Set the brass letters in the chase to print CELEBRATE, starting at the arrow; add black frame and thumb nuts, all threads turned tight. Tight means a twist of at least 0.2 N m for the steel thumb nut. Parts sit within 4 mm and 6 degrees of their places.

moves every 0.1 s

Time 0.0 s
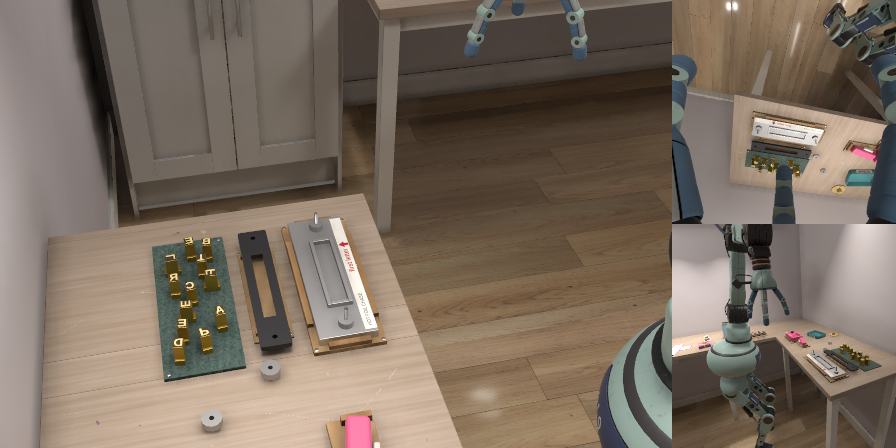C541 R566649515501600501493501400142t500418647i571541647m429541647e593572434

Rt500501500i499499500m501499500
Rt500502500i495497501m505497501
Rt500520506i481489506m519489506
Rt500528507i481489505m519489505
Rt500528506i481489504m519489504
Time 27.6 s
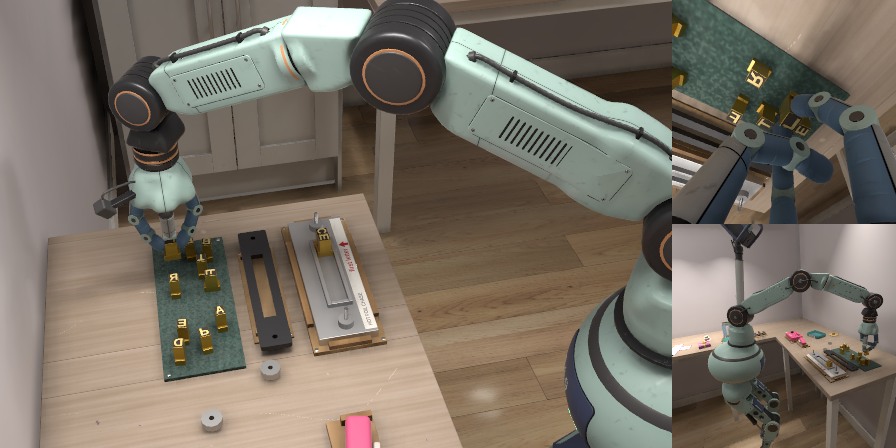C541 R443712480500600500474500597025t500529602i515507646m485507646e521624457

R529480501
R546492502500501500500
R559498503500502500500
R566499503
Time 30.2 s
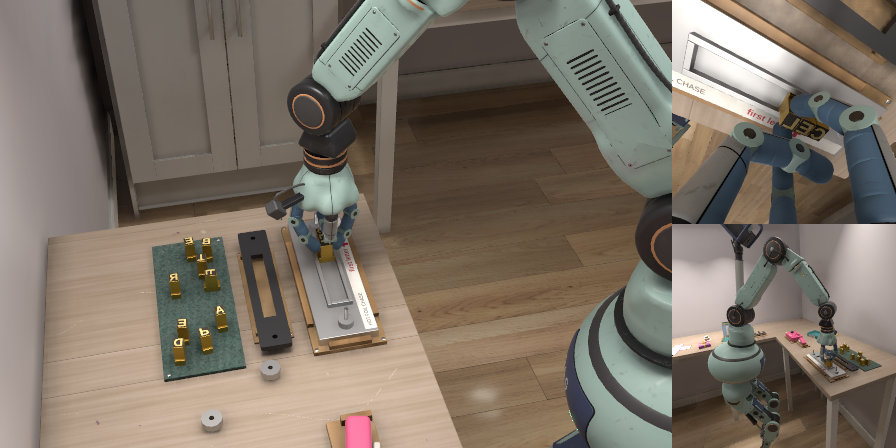C541 R498719485500600499479501598025t500529602i515507646m485507646e547591457

R500500500
hold
hold
Rt500500499i503502499m497502499
hold
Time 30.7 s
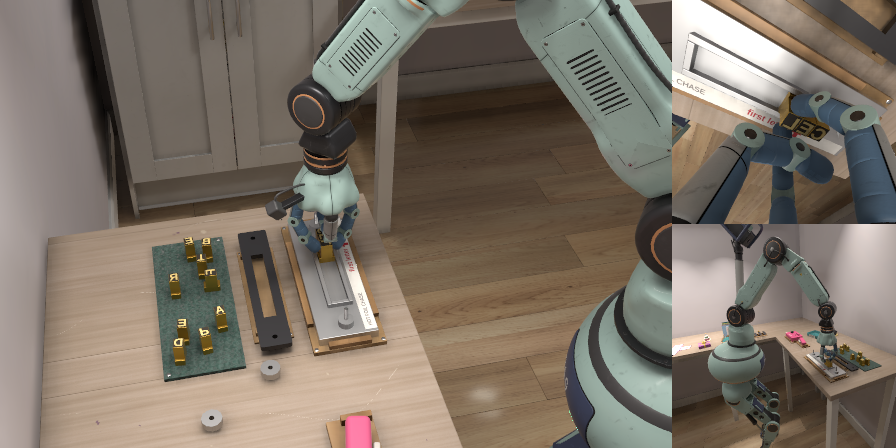C541 R498719485500600499479501598025t500529602i515507646m485507646e547591457

Rt500500501
Ri504502500m496502500
Ri503502501m497502501
Ri502502501m498502501
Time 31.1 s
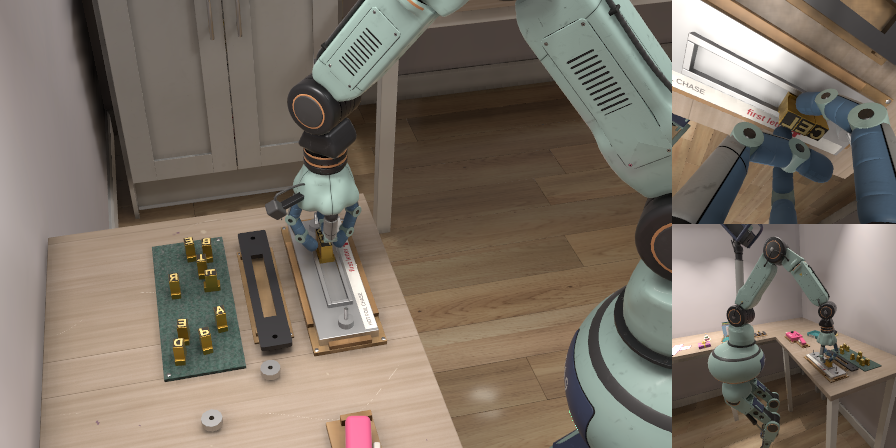C541 R498719485500600499479501598032t500529603i519510645m481510645e547591457

Ri501502501m499502501
hold
Rt500500499i500501501m500501501
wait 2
R500491500t500500501
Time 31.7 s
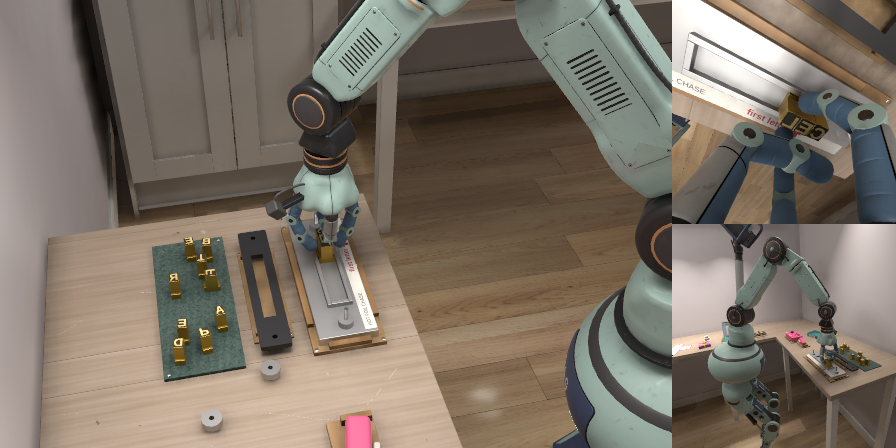C541 R498719485500600499479501598034t500529602i520511647m480511647e547591457

R498483499500501500500t500500501
R492484494500506500500
R484491489500514500500
R471495480500525500500t500500499
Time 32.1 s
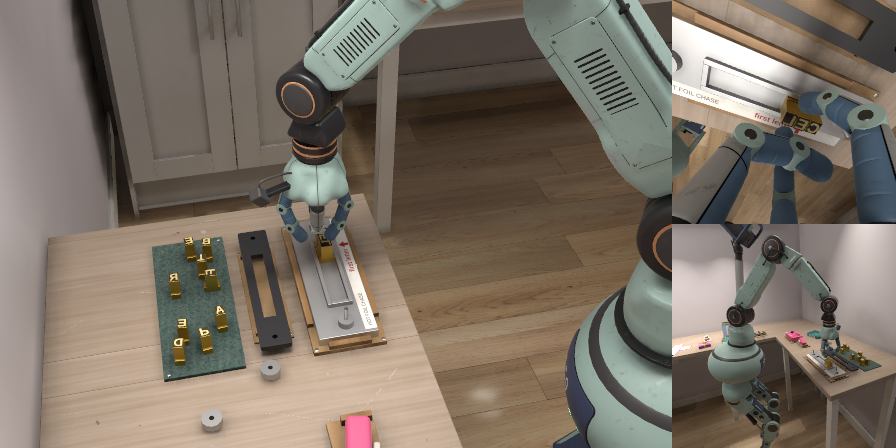C541 R495713482500600499489501599033t500529603i520511647m480511647e549589455

R459499472500534500500
R452501467500540499500
R449501465500542500500t500500501
R448500464500544500500
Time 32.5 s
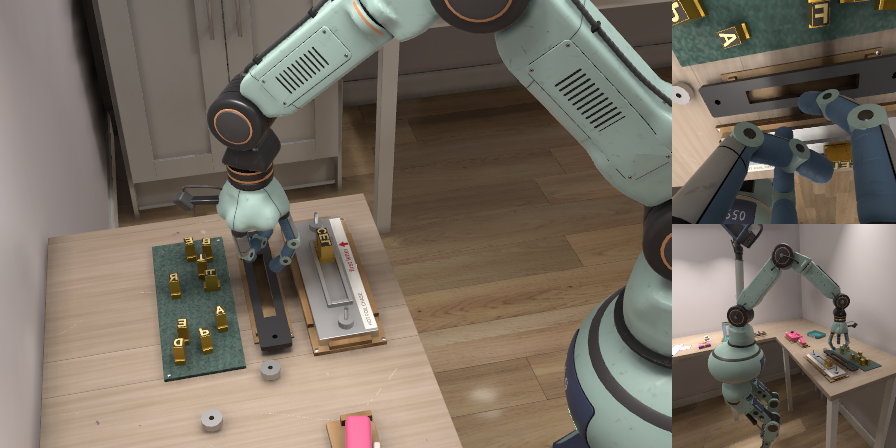C541 R472713466500600500552500585033t500529602i520511647m480511647e539596450

R449500465500544500500
R451501467500542500500
R457501471500536501500t500500499
R470501479500527501500
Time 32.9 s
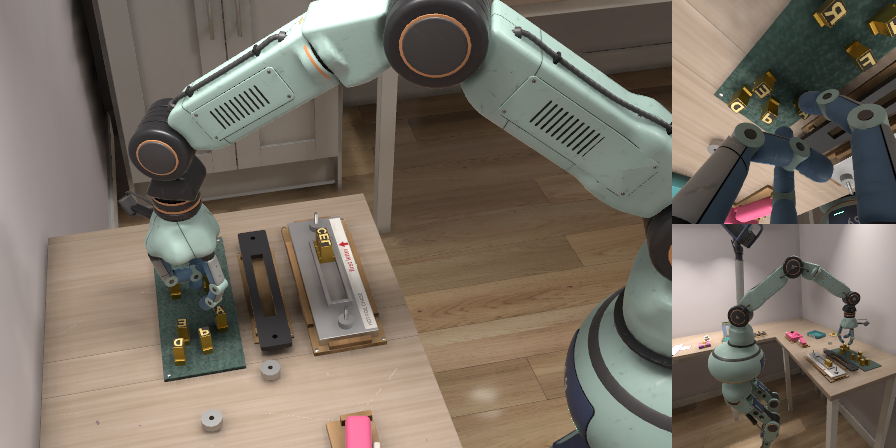C541 R453713454500600500588500547034t500529603i520511647m480511647e528608444

R483501488500516501500
R492500494500508501500
hold
hold
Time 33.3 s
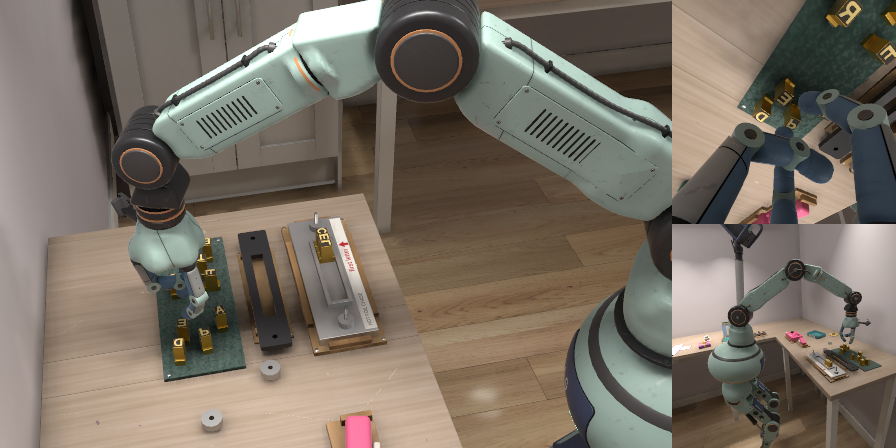C541 R449713450499600500595501532033t500529602i520511647m480511647e526611442

R500500501
hold
hold
R497502498500499499500
R495504496499498499500
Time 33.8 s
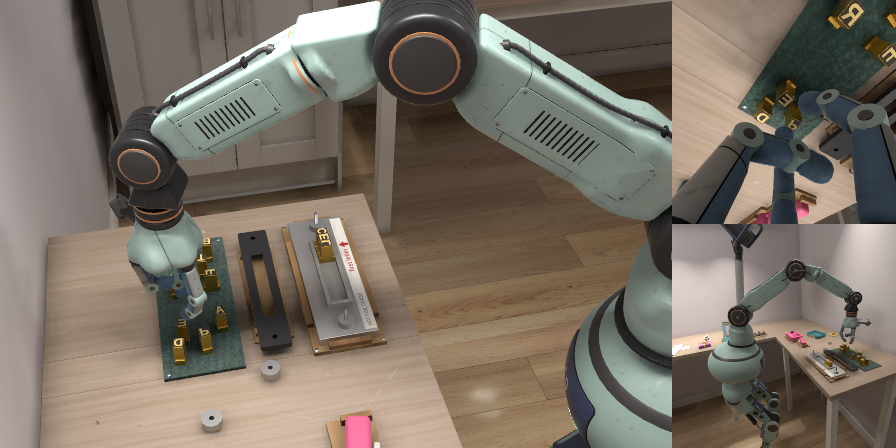C541 R448713450500600500594500533033t500529602i520511647m480511647e525612442

R496507497499498499500
R499509499
R501515500
R501518500
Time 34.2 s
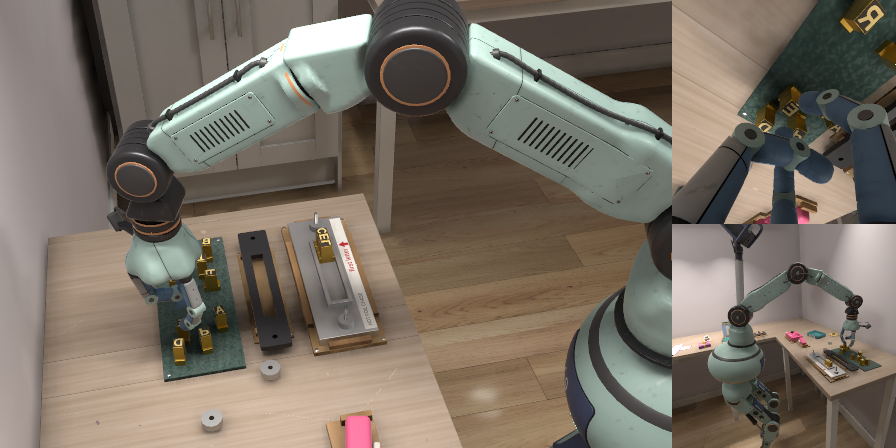C541 R447719449501600499594499535033t500529602i520511647m480511647e523615442

R500516500
R500512500
R500506500
R500502500
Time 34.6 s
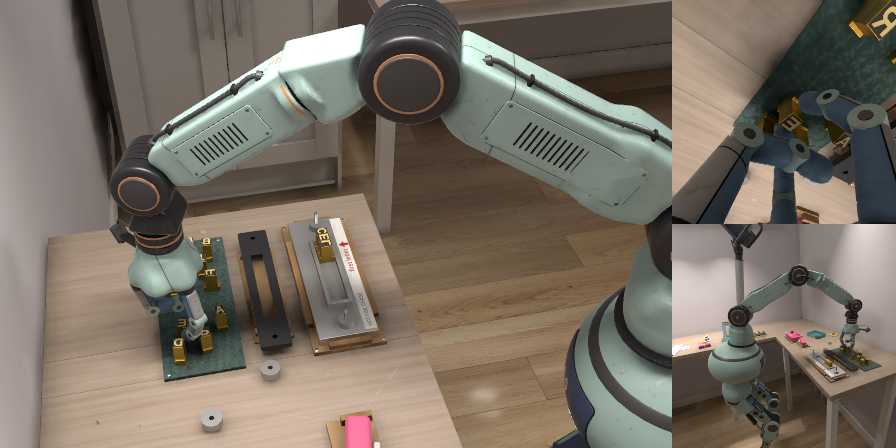C541 R447723449501600499594500535033t500529602i520511647m480511647e522618442

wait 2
Ri497498501m503498501
Ri495497499m505497499
Ri495497499m505497499
Ri494497498m506497498
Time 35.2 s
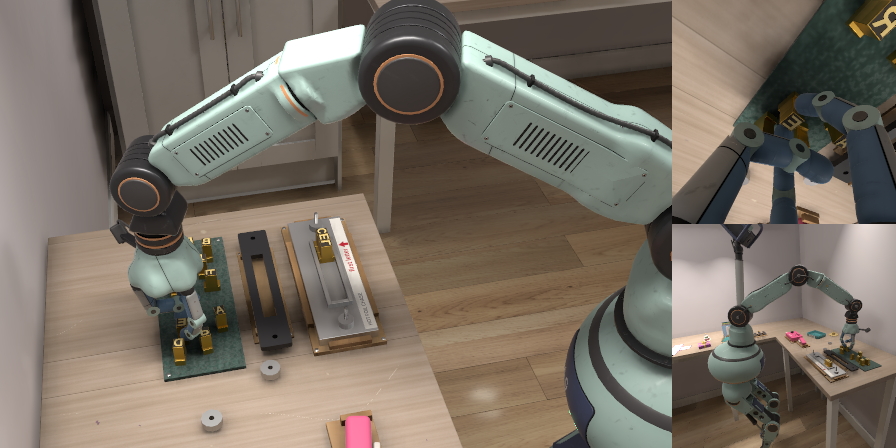C541 R447723449501600499594500535028t500529602i516509647m484509647e522618442

Ri494497498m506497498
Ri493497497m507497497
hold
hold
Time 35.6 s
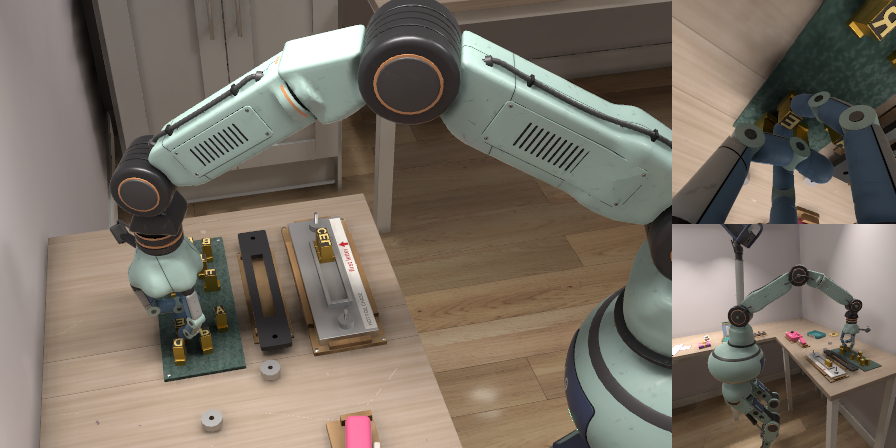C541 R447723449501600499594500535025t500529602i515507646m485508646e522618442

Ri494500498
hold
hold
hold
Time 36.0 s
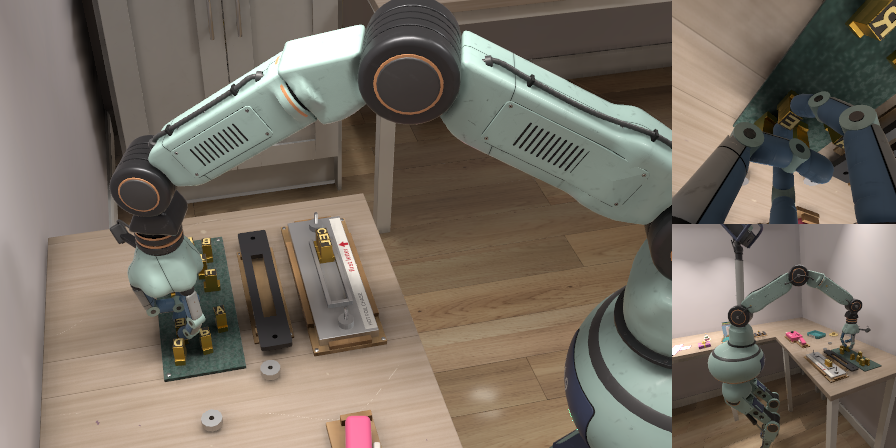C541 R447723449501600499594500535025t500529602i515507646m485507646e522618442

R500490500
R500479500
R502470501500498500500
R507467504500494500500
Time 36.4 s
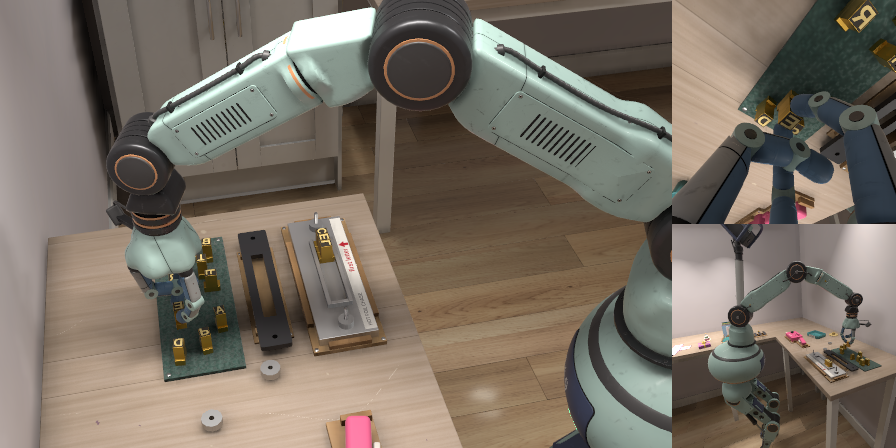C541 R448713450500600499593500537025t500529602i515507646m485507646e524613442

R518477511500484500500
R530490518500474500500
R542497525500464500500
R551499529500456500500
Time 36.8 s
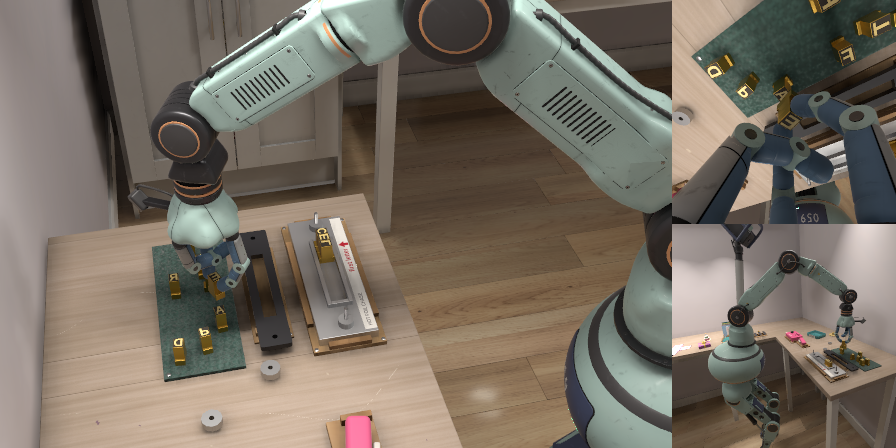C541 R460709457500600500574500567025t500529602i515507646m485507646e533602445

R555499531500453500500
R554499531500453500500
R553499531500453500500
R552500530500454500500
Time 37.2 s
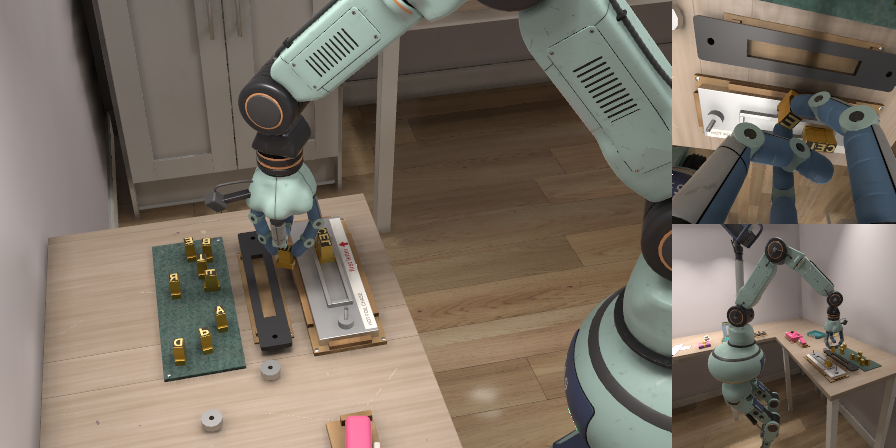C541 R487709472500600500503500600025t500529602i515507646m485507646e546590449

R544500525501461499500
R533501519501470499500
R519506511500482499500
R508512505500492499500
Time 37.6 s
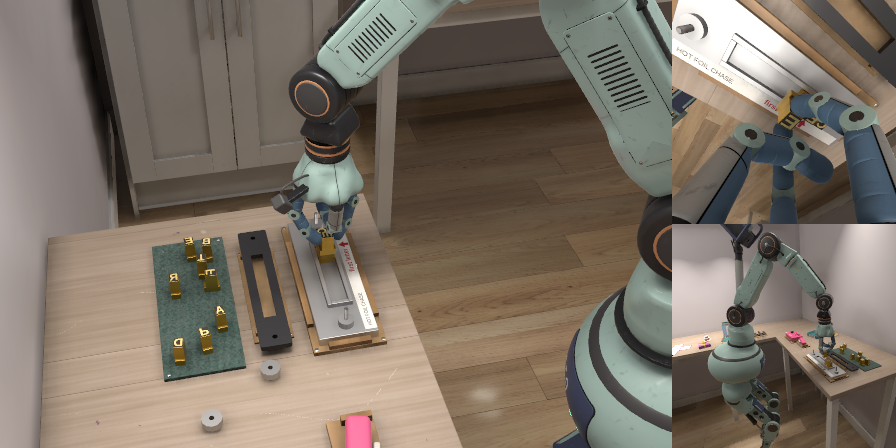C541 R499710479500600500467500594025t500529602i515507646m485507646e553586452

R502515502
R500514500
R500508500
R500503500
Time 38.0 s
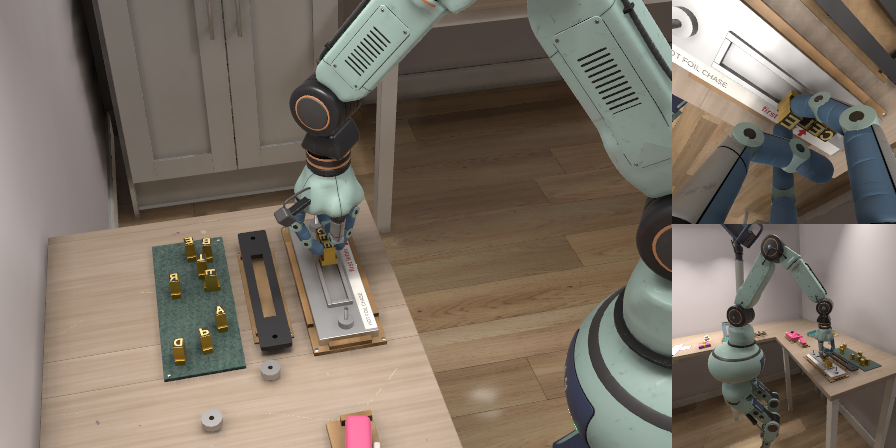C541 R500716480501600500464500593025t500529602i515507646m485507646e550588454

hold
hold
hold
R499500502
R499501503
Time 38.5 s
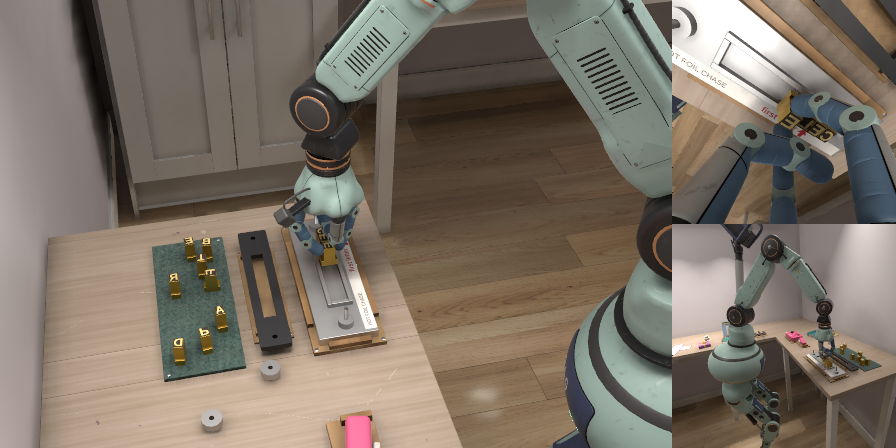C541 R499716480501600500465500594025t500529602i515507646m485507646e550588454

R499503503
R499505501
R499505501
R500504502
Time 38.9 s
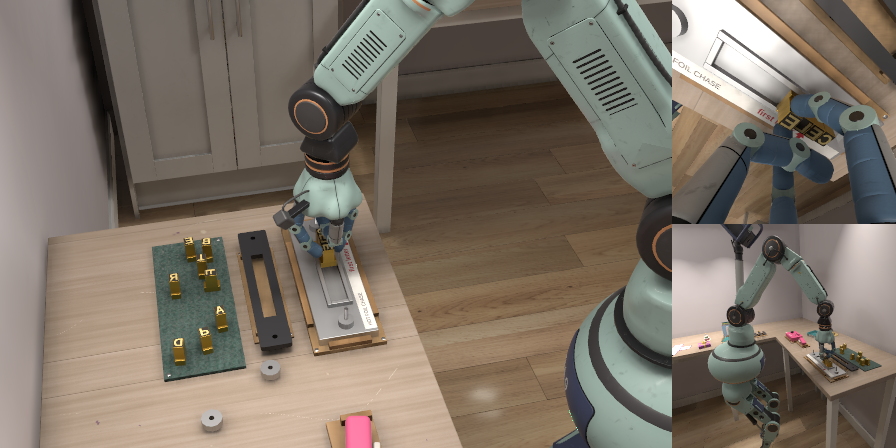C541 R499718481501600500465500594025t500529602i515507646m485507646e548590455

R500503502
R500502501
R500501500
hold
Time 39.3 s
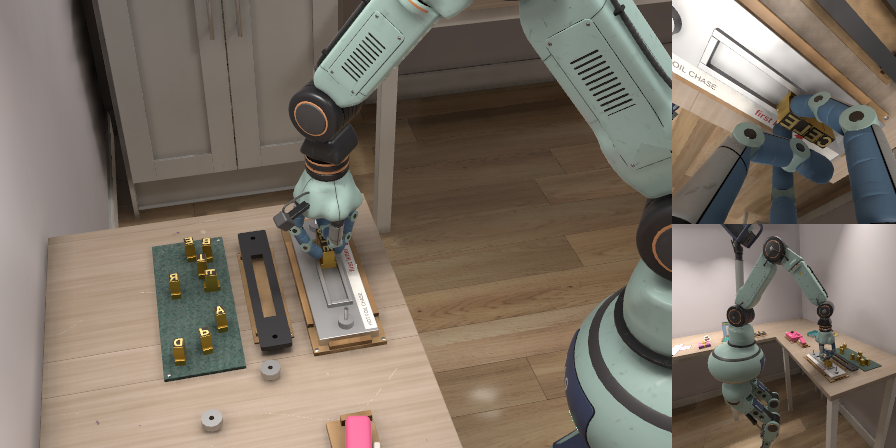C541 R499719481501600500465500594025t500529602i515507646m485507646e548590455

hold
hold
Ri503502500m497502500
hold
hold
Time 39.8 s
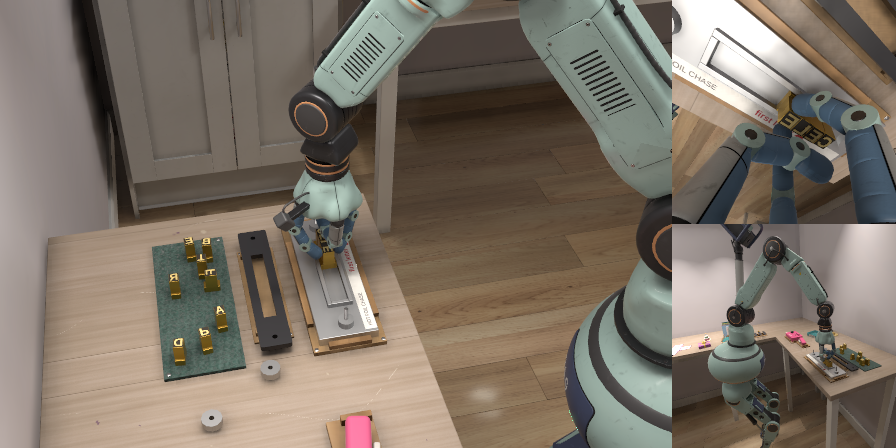C541 R499719481501600500465500594027t500529602i516508646m483508646e548590455

R500500500i503502500m497502500
Ri503502500m497502500
Ri502502501
Ri501502501m499502501
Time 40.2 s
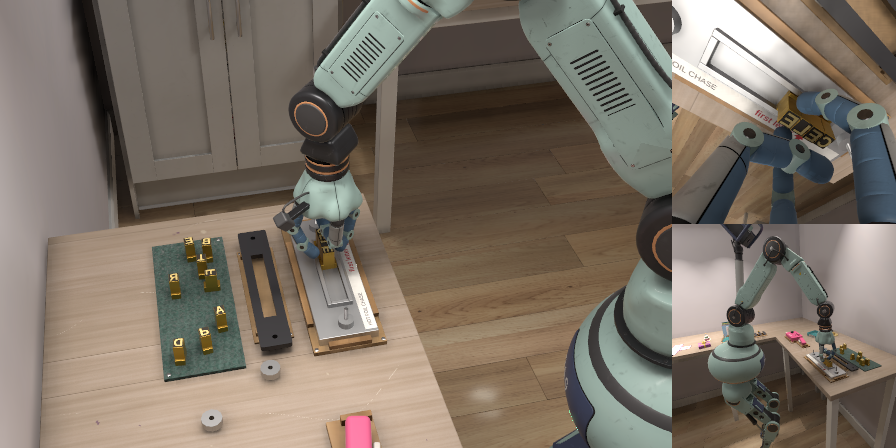C541 R499719481501600500465500594033t500529602i520510646m480510646e548590455

hold
hold
hold
hold
R500490500
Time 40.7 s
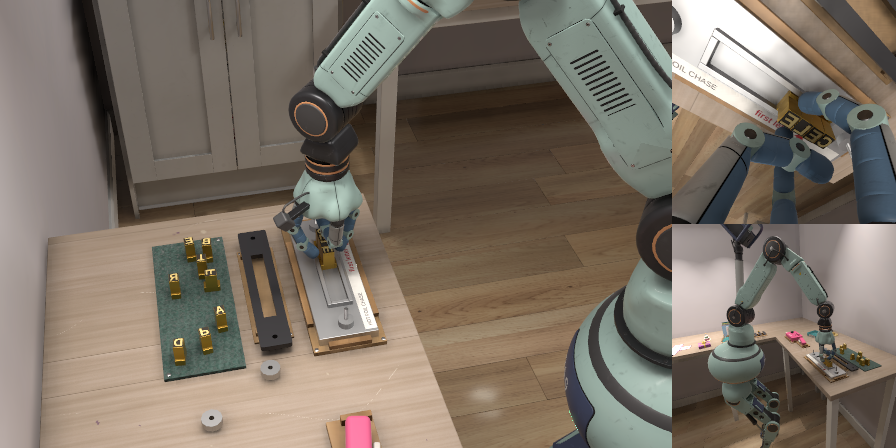C541 R499719481501600500465500594034t500529602i520511647m480511647e548590455

R498482500500501500500
R491484502500509500500
R483491504500518499500
R471497506500531499500
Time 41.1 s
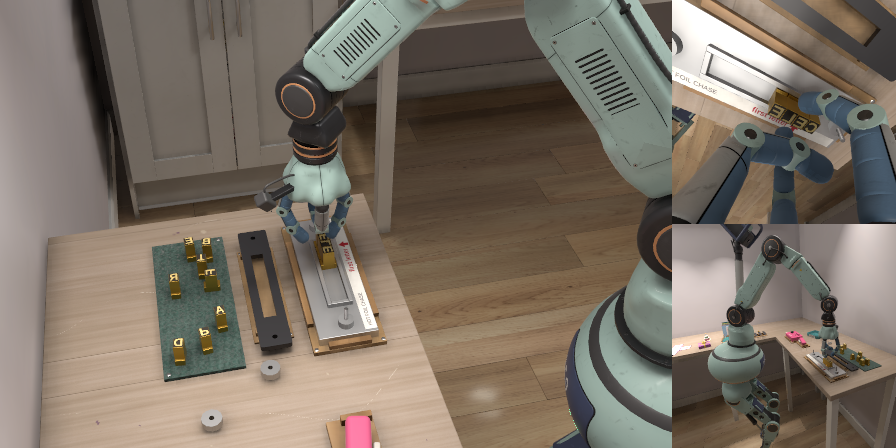C541 R494713483501600500484500599033t500529602i520511647m480511647e549589454

R460499509500542500500
R455500510500548501500
R453501510500550501500
R453501510501550500500
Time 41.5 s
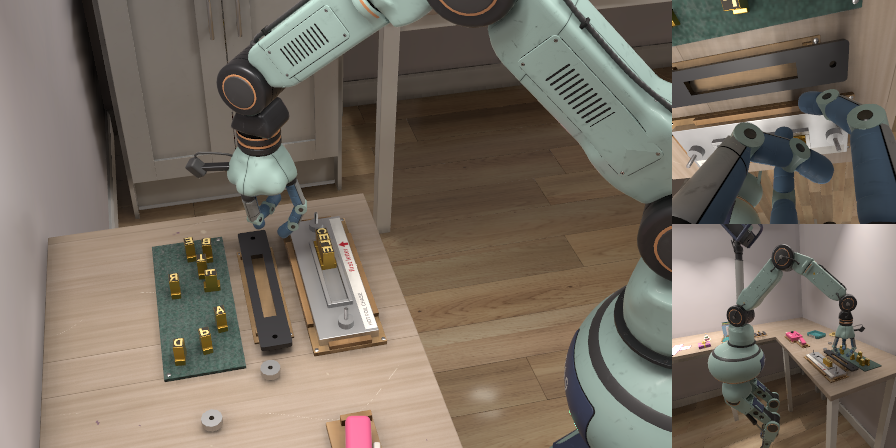C541 R474712487501600500554500584034t500529602i520511647m480511647e539599458

R453501510501551500500
R455501510501549501500
R460500509501544501500
R471500506500533501500
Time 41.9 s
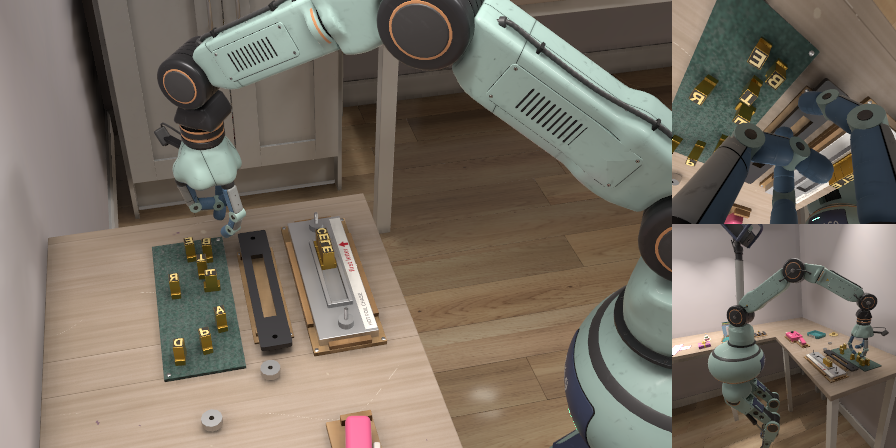C541 R457713490501600500593499536033t500529602i520511647m480511647e529613461

R481501504500520501500
R491501502500509501500
hold
hold
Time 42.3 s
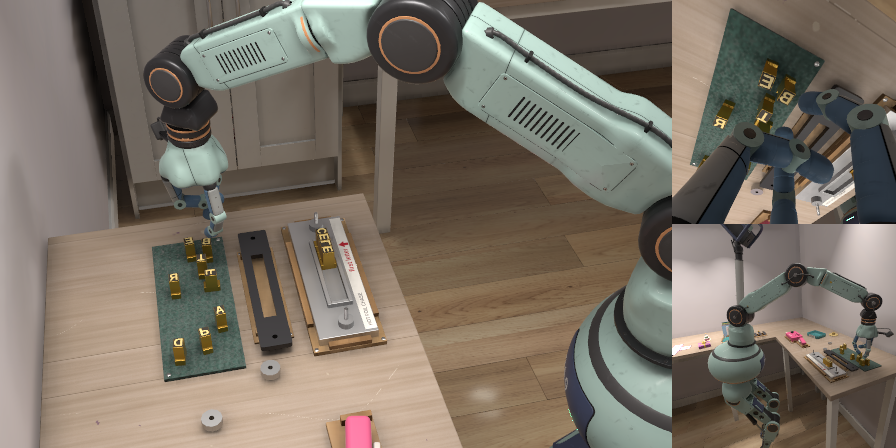C541 R452713491500600500598500518034t500529602i520511647m480511647e526618462

hold
R498506499500495500500
R496512498500490500500
R497517498500493500500
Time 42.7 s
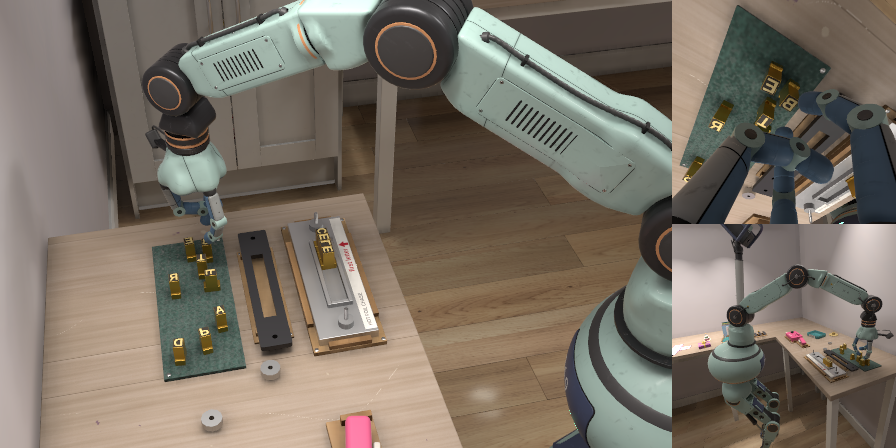C541 R451715491500600500597500525033t500529602i520511647m480511647e525620462

R499519499
R500517500
R500511500
R500506500
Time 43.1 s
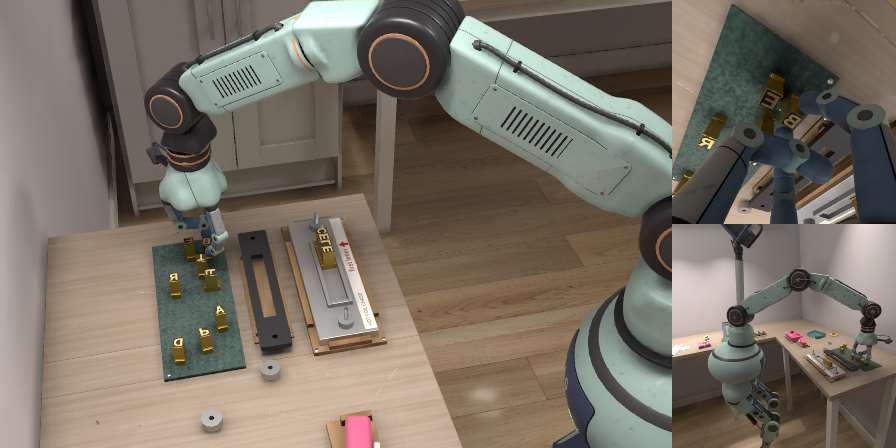C541 R451723491500600500596500527033t500529602i520511647m480511647e524623462

hold
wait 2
Ri496498500m503498501
Ri495497499m505497499
Ri495497499m505497499
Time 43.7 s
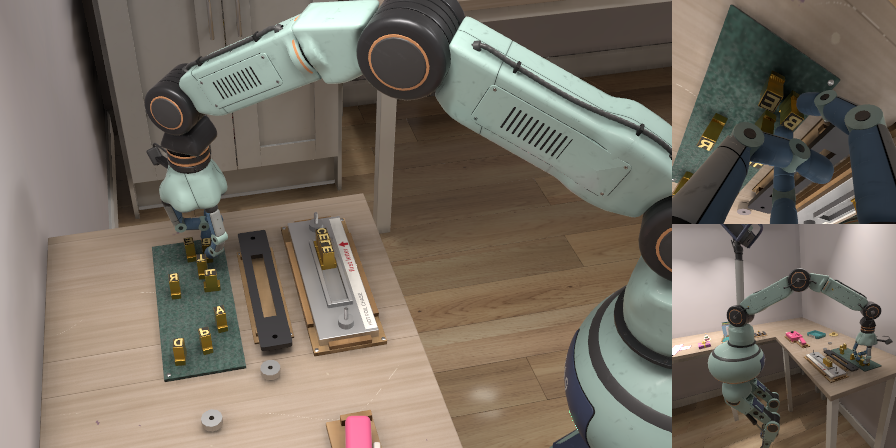C541 R451723491500600500596500527030t500529602i517510647m482510647e524623462

Ri494497498m506497498
Ri494497498m506497498
Ri494497497m507497497
Ri494498498
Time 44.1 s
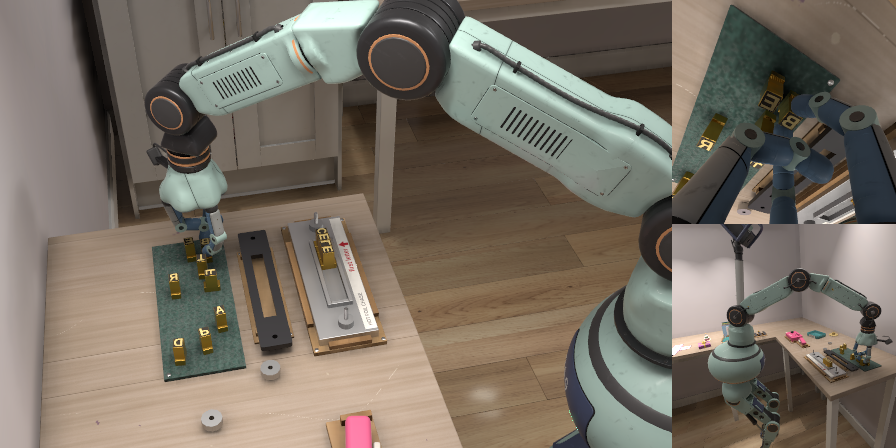C541 R451723491500600500596500527025t500529602i515507646m485508646e524623462

hold
Ri494500498
hold
hold
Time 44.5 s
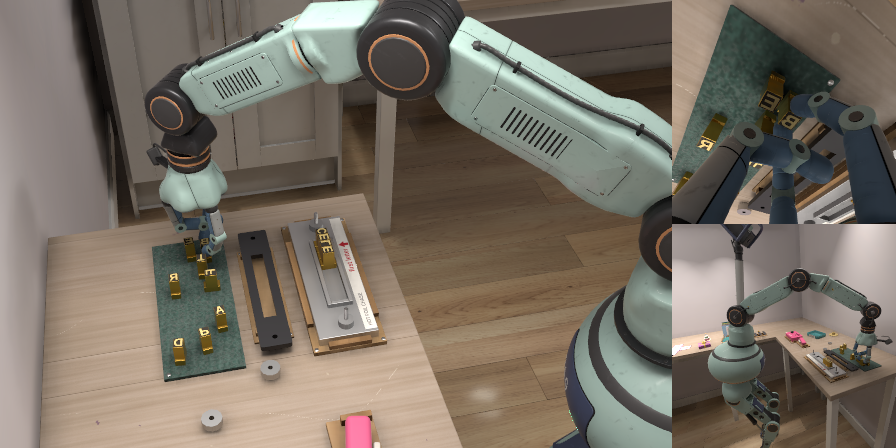C541 R451723491500600500596500527025t500529602i514507646m485507646e524623462

R500487500
R501475500500499500500
R505469499500495500500
R511469497500489500500
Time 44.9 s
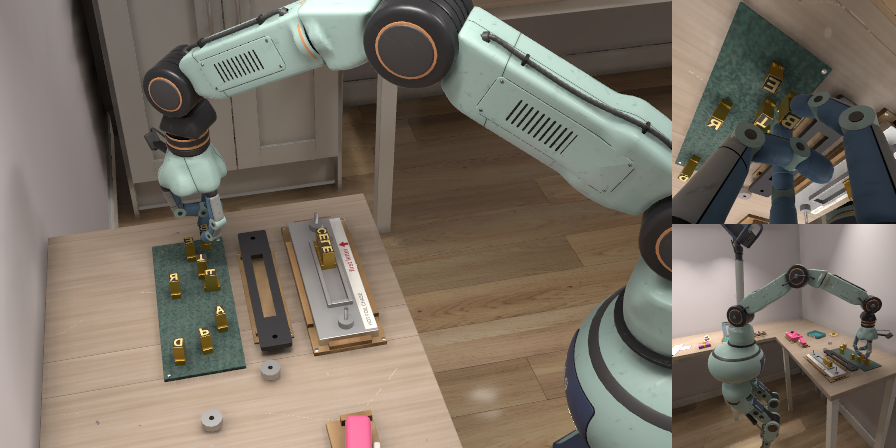C541 R451716491500600500596500528025t500529602i514507646m485507646e526618462

R525479492500477500500
R540493488500465500500
R551499485500455500500
R557499483500449500500
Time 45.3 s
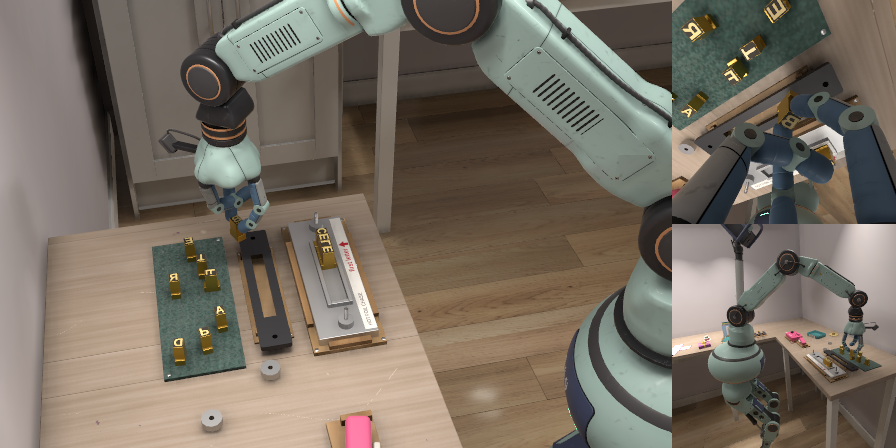C541 R467709486499600500570500572025t500529602i514507646m485507646e536602457

R559499482500446500500
R557499482500447499500
R552500484501452499500
R543501488500461499500
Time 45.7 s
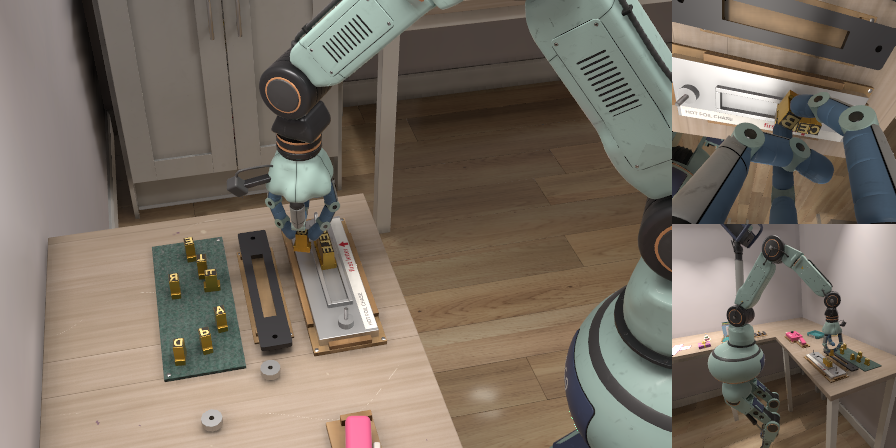C541 R489709479499600500507500600025t500529602i514507646m485507646e550587452

R529505492500474499500
R513510496500487499500
R505515498
R501516500
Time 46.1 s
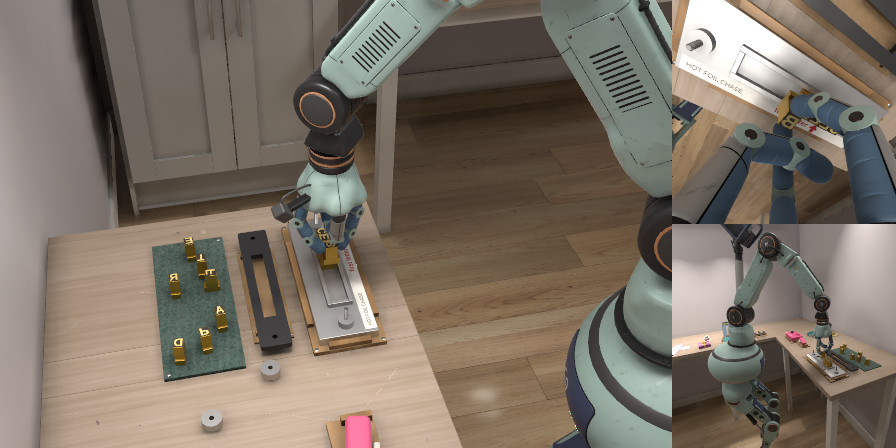C541 R500713476500600500473499596025t500529602i514507646m485507646e552586451

R500511500
hold
hold
hold
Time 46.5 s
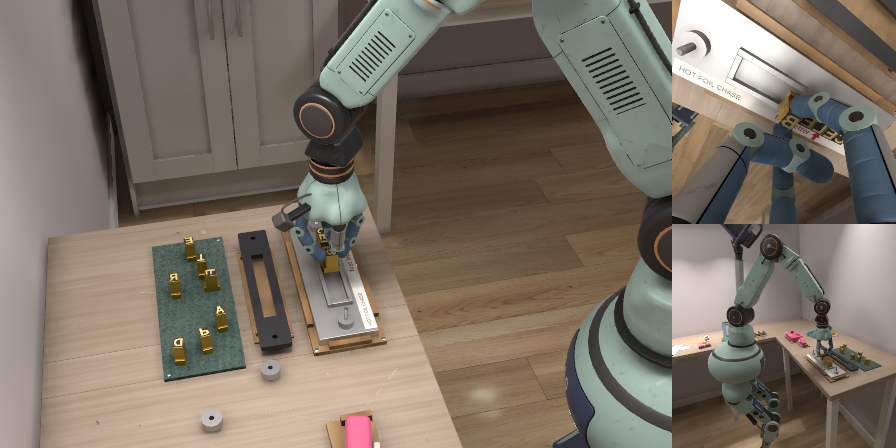C541 R500716476500600500474500596025t500529602i514507646m485507646e551587452

hold
R499500503499498500500
R498501505498496500500
R498503504498497500500
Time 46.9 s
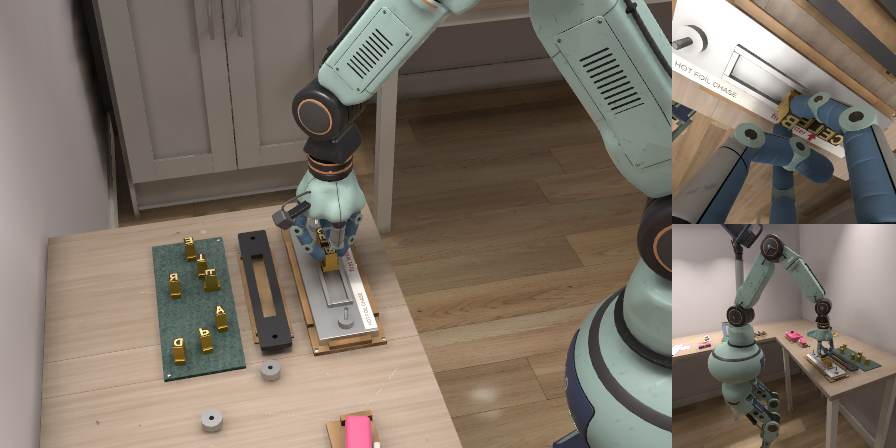C541 R500716477500600499471501596025t500529602i514507646m485507646e550588453

R499505502
R500506501
R500505502
R500503502
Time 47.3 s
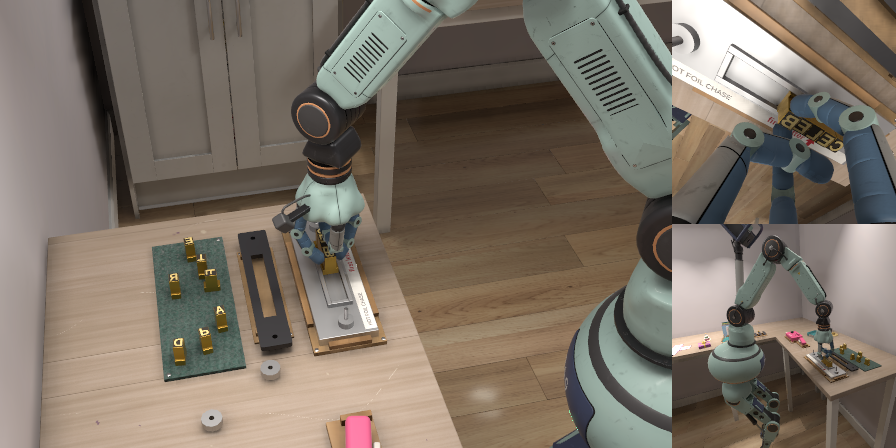C541 R500719478500600498470502595025t500529602i514507646m485507646e549589454

R500502501
hold
R500500500
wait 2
Ri503502500m497502500
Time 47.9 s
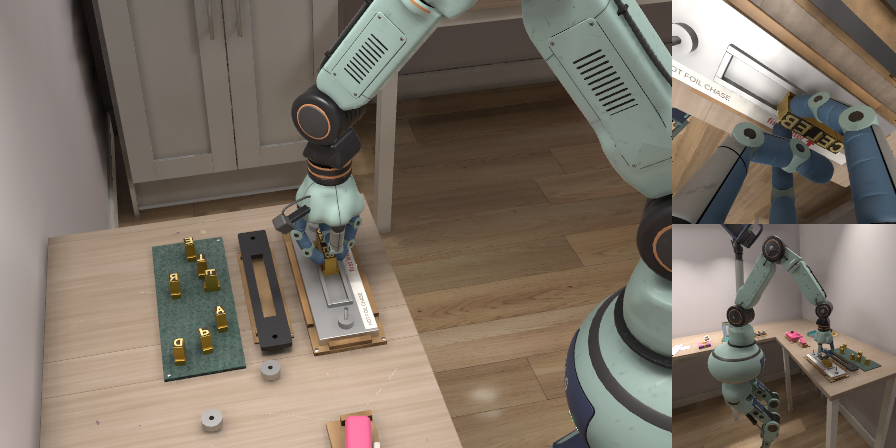C541 R500719478500600498470502595025t500529602i514507646m485507646e548589454

hold
hold
Ri503502499m497502499
Rt500499499i504503500m497503500
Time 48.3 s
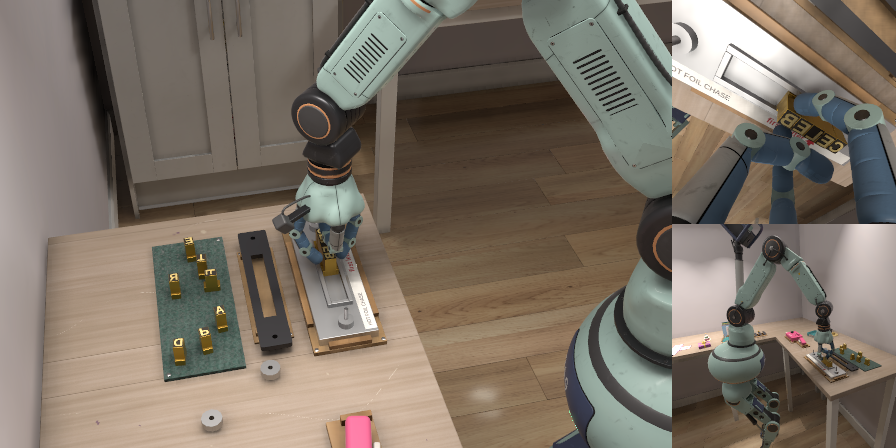C541 R500719478500600498470502595030t500529602i518509645m482509645e548589454

Ri503503501
Rt500500501m499502501
Ri500501501
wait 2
R500491500
